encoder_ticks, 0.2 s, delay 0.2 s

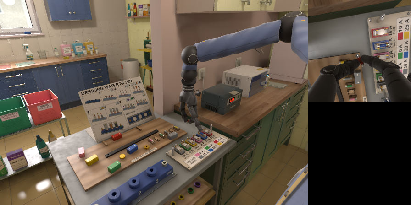R joints 114 49 -121 109 -74 11 -24, 729 -343 84, 0 0 -100, -99 16 0, 59, tips 0 -11 176, 15 12 177, -15 129 153. Torso joints 676. Base. Camera 107 310 596, 75 -52 -41, -59 -81 -4
3350,2607,676,3285,1206,2170,1776,59,0,-11,176,15,12,177,-15,129,153,676,0,0,2048

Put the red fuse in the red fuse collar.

3373,2643,653,3316,1202,2166,2185,44,0,-5,173,15,5,174,-15,128,153,676,0,0,2048
